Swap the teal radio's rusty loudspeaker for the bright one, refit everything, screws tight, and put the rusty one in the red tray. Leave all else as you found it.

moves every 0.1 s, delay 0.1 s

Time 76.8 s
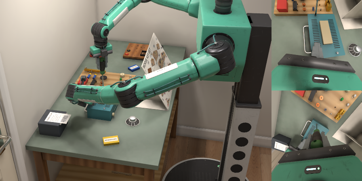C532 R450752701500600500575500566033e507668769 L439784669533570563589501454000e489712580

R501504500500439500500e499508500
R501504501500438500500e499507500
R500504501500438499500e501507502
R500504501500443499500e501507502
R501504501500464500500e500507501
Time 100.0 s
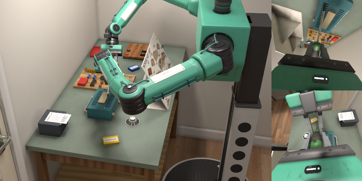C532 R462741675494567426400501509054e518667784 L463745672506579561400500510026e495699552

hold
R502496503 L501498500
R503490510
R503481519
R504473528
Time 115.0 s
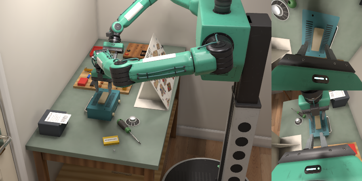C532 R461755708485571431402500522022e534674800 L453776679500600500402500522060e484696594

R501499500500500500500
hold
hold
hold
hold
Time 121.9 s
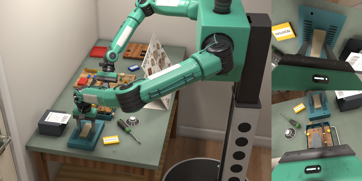C532 R453781674485571431402500522000e511691773 L435795621500600500402500520060e493702558

L501481501500500500461
L501470503
L503466508
L505475522e493490512
L508487537e490495524
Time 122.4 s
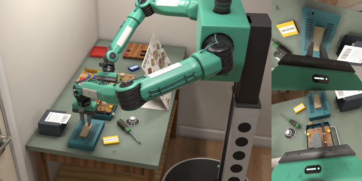C532 R453781674485571431402500522000e511691773 L435782624500600500402500520021e491696557

L510495547500501500500e489501532
L511498549e490504535
L511499549e491507538
L511499549e492506540
L511499547e494505538
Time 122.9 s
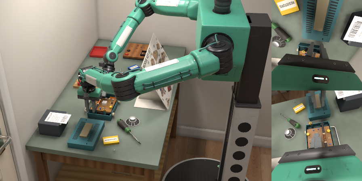C532 R453781674485571431402500522000e511691773 L440781649500600500402500521021e486697575

L510499542e496505535
L507502529501501500500e498506526
L504504517
L503503507
hold
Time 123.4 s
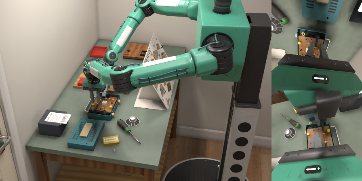C532 R453781675485571431402500522000e511691773 L443782666500600500402500522021e485699586

L501499499
hold
R501499499
R501503496
R501508493 L501500499
R501512494 L501505499
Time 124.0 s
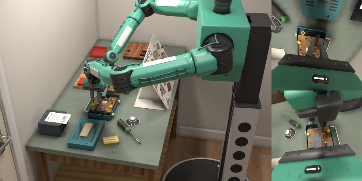C532 R453782674485571431402500522000e510692772 L443782666500600500402500522021e485699586

R500513497e498513493 L501510499
R500514499e499513494 L501515500
R501514499 L501517500
R501513500 L501516500
R501513500 L502513500
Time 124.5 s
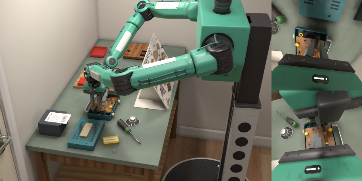C532 R453789672485570431402500522000e510698770 L443789666500600500402500522021e486703588

R502514500 L500508499
R503514500
L499504499499499500479
hold
L498504499500500501500
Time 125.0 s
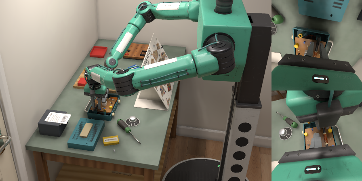C532 R452789672483569430402499522000e511700770 L443791666500600500402500521011e486704590

hold
L499502499
L499499499
L499496499
L500492500
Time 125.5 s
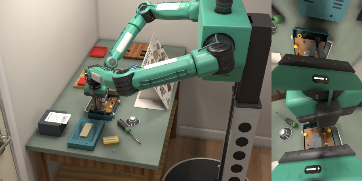C532 R452789672483569429402499522000e511700771 L443791666500600500402500522009e486704589

L500490500
L500490499
L500493499
L500496500
hold
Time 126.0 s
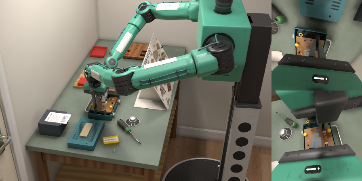C532 R452789672483569430402499522000e511700771 L443787666500600500402500522009e485702588

hold
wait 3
L499501499
hold
hold
hold
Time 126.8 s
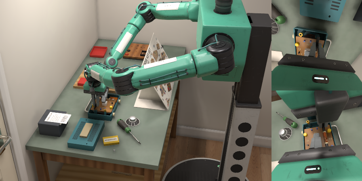C532 R452789672483569430402499522000e511699771 L443787666500600500402500522009e486702588

L498495493
L497490484e499491487
L495485472e500487475
L496483462e502487466
L507489458e505491460
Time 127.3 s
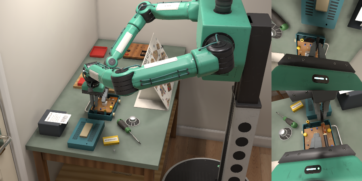C532 R452789672484569429402499522000e511699771 L442782655499600500402499522009e486698578

L519495460e508493458
L534499469e510496461
L546501476e511498465
L551501482e511498469
L547500484500501499500e510498474
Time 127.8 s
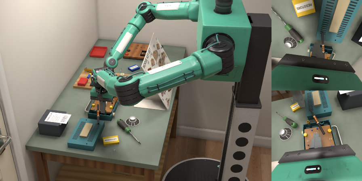C532 R452789672484569430402499522000e511700771 L460780639499600500402499521000e492695557

L528501491
L509501498
hold
R500500501500500500500 L500500501500500500500
L500500500
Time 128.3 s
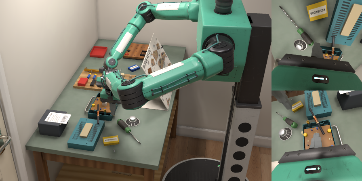C532 R452789672484569429402499522000e511700771 L467781637499600501402499521000e493695553

hold
hold
hold
R503505500501500499500 L492501502501496500521
R503509501502500499500 L481504504502491500500
